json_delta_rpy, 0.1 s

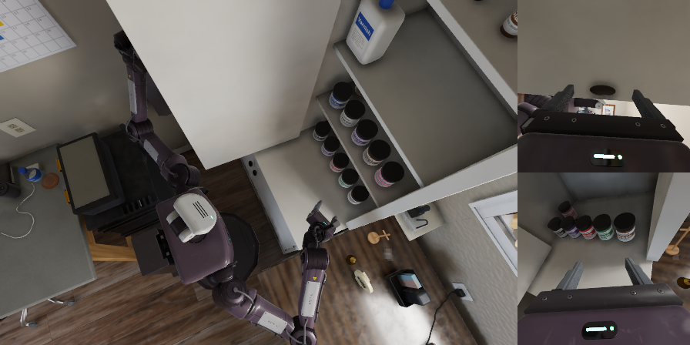R 548 -107 179, 66 41 -63, 34 -91 -24, 79. L 175 467 575, 39 -92 0, 0 -1 100, 110. Camera 210 -175 1384, 12 27 -96, 91 -41 0

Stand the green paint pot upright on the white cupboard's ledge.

{"right": {"position": {"x": 15.9, "y": 13.7, "z": -9.7}, "rotation": {"roll": -1.2, "pitch": -0.7, "yaw": -2.4}}, "left": {"position": {"x": -0.5, "y": 0.3, "z": 0.0}}}
